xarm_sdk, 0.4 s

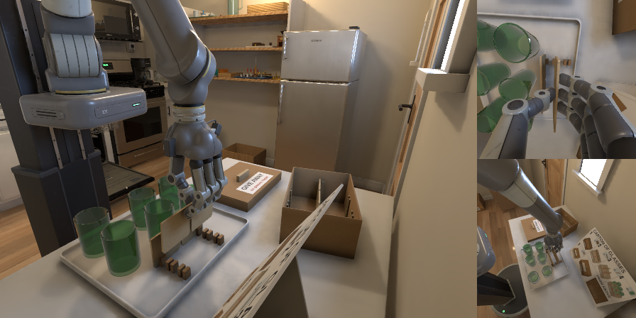R 486 -140 136, 1 0 -100, 98 -21 1, 0, tips 0 -11 176, 30 10 178, 0 10 178, -30 10 178. Base. Camera 729 -565 421, -30 88 -36, 94 33 1
arm.set_servo_cartesian([485.7, -139.7, 136.0, 179.7, 0.0, 77.9])
arm.set_gripper_position(0)
arm.move_thumb(0.0, -11.4, 175.6)
arm.move_index(30.3, 10.1, 177.7)
arm.move_middle(0.0, 10.1, 178.0)
arm.move_ring(-30.3, 10.2, 177.7)
base.move(0.0, 0.0, 0.0)

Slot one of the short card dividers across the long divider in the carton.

arm.set_servo_cartesian([502.3, -128.6, 205.4, 179.9, -0.2, 73.0])
arm.move_thumb(0.0, 8.9, 165.2)
arm.move_index(30.3, 0.2, 173.9)
arm.move_middle(0.0, -0.3, 173.5)
arm.move_ring(-30.3, 0.4, 173.8)
base.move(0.1, 0.0, 0.0)
